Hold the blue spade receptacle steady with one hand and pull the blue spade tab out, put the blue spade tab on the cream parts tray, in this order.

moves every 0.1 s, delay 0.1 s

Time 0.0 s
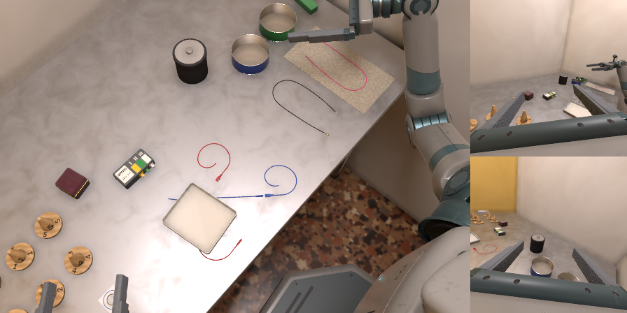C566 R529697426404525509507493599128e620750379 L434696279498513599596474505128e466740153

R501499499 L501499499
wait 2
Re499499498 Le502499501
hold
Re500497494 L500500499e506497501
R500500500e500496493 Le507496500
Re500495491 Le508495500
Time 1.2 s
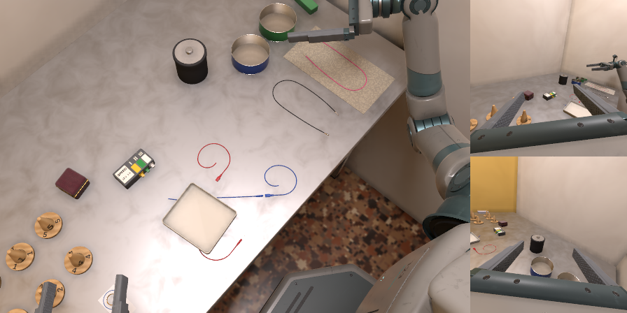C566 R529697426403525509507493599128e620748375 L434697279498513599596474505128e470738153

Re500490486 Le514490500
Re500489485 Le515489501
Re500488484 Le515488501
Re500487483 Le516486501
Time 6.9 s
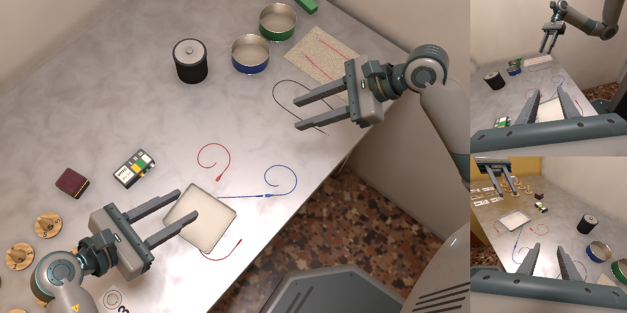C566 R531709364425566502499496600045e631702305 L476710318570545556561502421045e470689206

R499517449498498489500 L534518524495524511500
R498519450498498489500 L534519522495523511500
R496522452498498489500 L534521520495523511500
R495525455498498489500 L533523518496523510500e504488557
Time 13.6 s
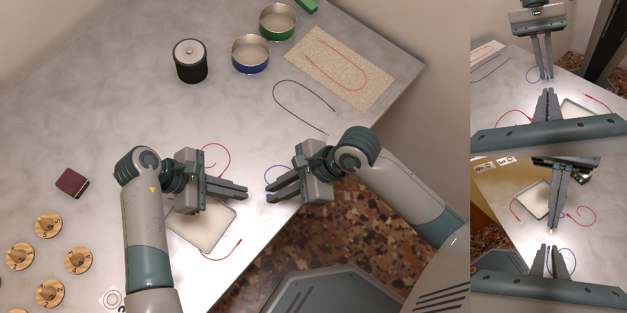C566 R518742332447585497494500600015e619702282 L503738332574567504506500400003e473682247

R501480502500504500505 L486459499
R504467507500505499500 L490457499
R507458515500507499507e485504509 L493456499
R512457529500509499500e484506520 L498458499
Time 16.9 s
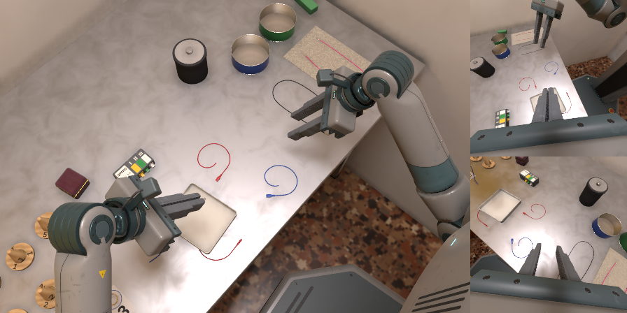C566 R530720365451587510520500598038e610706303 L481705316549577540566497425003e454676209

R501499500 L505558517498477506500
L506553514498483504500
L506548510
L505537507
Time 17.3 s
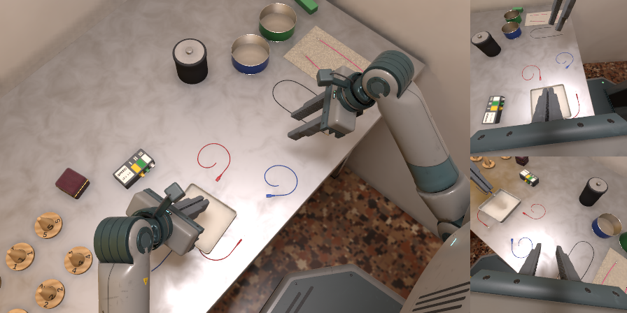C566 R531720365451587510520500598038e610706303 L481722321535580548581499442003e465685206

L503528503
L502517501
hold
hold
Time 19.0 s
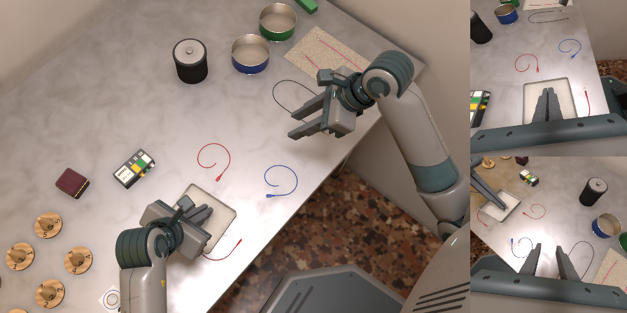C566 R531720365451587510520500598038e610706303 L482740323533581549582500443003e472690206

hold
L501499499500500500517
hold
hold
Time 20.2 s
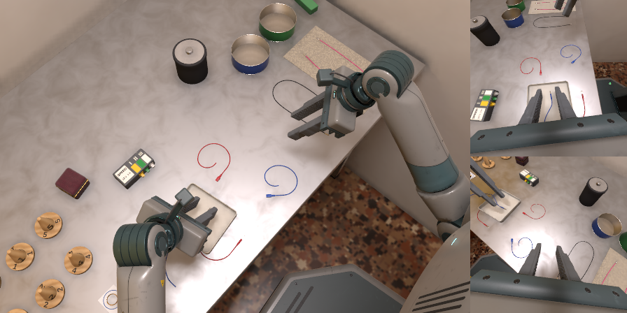C566 R531720365451587510520500598038e610706303 L481730322530582549585500448034e470689206

L477451469497489501500
L475458464497490501500
L474467463498491501500
L478476467498493501500
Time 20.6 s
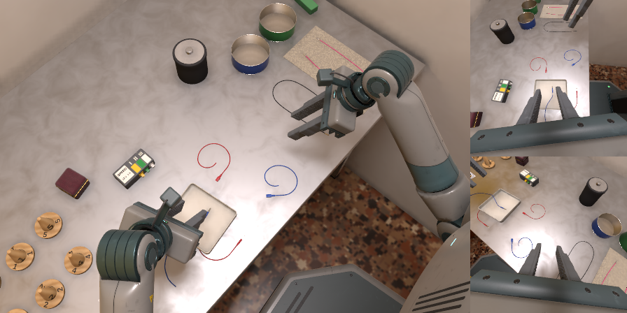C566 R531720365451587510520500598038e610706303 L475715314523584550591500458039e464684200

L482484474498495501500
L488490482499496501500
hold
hold
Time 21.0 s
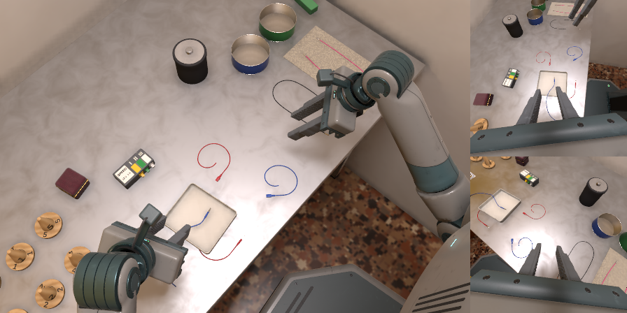C566 R530720365451587510520500598038e610706303 L469709306519585550593500464039e461680192

hold
hold
hold
hold
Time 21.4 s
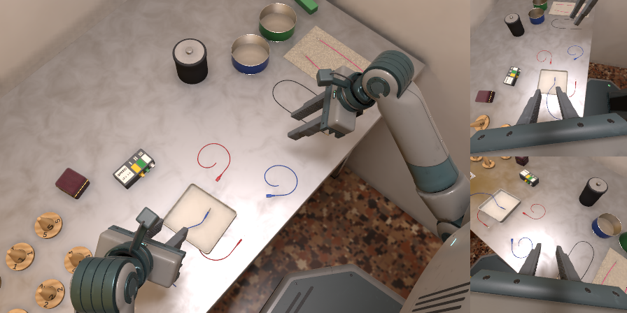C566 R530720365451587510520500598038e610706303 L468708304518585550594500465039e461680191

hold
hold
hold
hold
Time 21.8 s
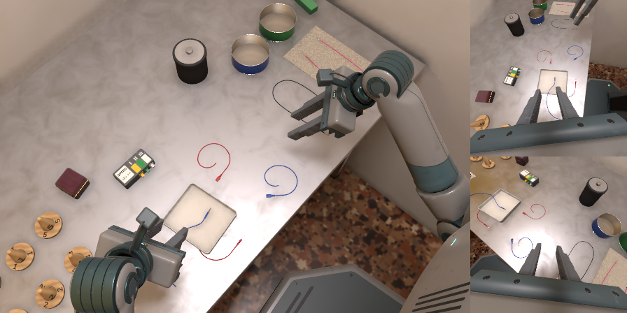C566 R530720365451587510520500598038e610706303 L468708304518585550594500465039e461680191

hold
hold
hold
hold
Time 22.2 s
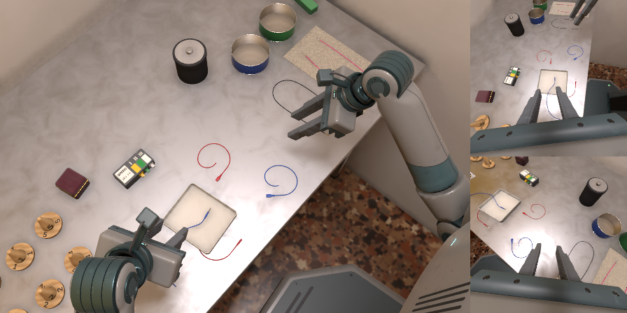C566 R530720365451587510520500598038e610706303 L468708304518585550594500465039e461680191

done
